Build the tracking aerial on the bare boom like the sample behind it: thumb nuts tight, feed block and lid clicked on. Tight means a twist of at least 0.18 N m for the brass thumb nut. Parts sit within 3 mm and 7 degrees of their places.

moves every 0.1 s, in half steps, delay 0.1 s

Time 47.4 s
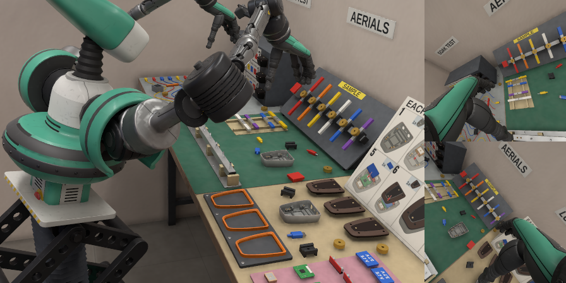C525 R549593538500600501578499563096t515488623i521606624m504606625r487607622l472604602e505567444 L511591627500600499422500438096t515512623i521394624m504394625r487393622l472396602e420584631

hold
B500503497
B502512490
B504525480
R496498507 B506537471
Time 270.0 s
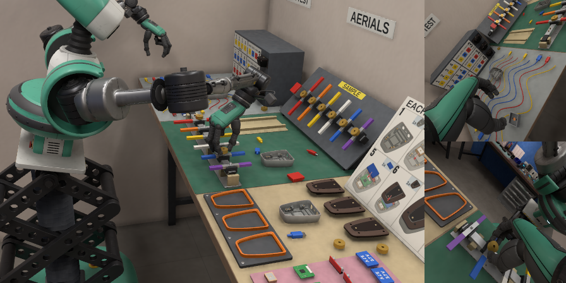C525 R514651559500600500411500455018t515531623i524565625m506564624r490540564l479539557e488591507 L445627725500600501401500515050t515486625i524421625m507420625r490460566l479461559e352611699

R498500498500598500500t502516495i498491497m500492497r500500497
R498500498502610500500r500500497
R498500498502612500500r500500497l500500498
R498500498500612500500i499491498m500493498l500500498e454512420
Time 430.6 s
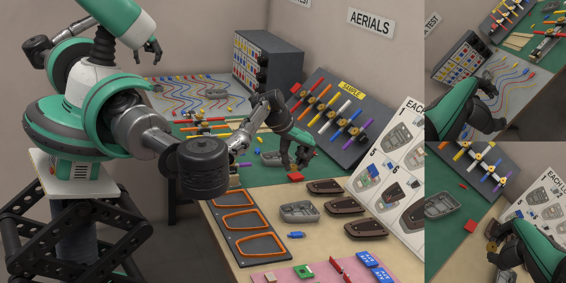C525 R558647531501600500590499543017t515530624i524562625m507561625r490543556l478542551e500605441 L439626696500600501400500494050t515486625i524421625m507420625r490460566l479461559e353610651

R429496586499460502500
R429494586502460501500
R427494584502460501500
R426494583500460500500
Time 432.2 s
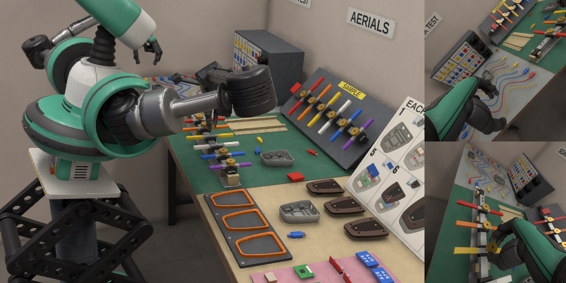C525 R503647591501600501521499598017t515530624i524562625m507561625r490543556l478542551e524583487 L439627696500600501400500494050t515486625i524421625m507420625r490460566l479461559e353610651

hold
hold
R503500499
R505502498
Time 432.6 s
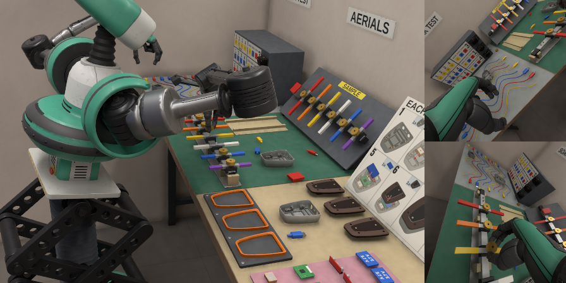C525 R503647591501600501521499598017t516530624i524562625m507561625r490543556l478542551e524583487 L439627696500600501400500494050t515486625i524421625m507420625r490460566l479461559e353610651

R505504498
R503506499
R501506498
R498506499
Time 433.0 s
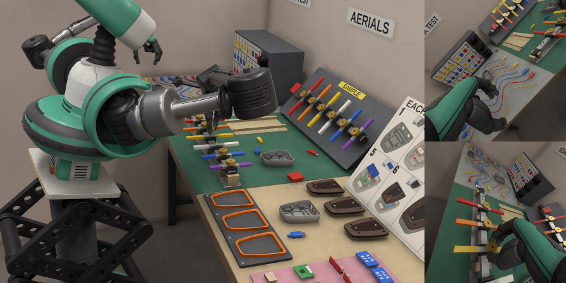C525 R504649591501600501521499598017t516530624i524563625m507561625r490543556l478542551e524584487 L439627696500600501400500494050t515486625i524421625m507420625r490460566l479461559e353610651

R498506499498502499500
R498506499
R500504500500500500500
R500504500
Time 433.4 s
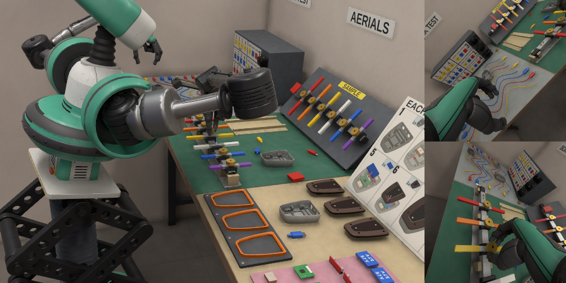C525 R503650591501600500522500598017t516530624i524563625m507561625r490543556l478542551e524584487 L439627696500600501400500494050t515486625i524421625m507420625r490460566l479461559e353610651

hold
hold
R500500500
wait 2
R501500498500516500500
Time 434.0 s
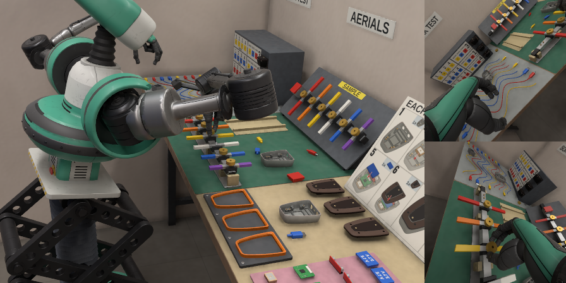C525 R504651591501600501521499598017t515530624i524562625m507561625r490543556l478542551e524585487 L439627696500600501400500494050t515486625i524421625m507420625r490460566l479461559e353610651

R501502498501538503500
R501502498499570502500
R499502497500596500500
R498502499500610500500
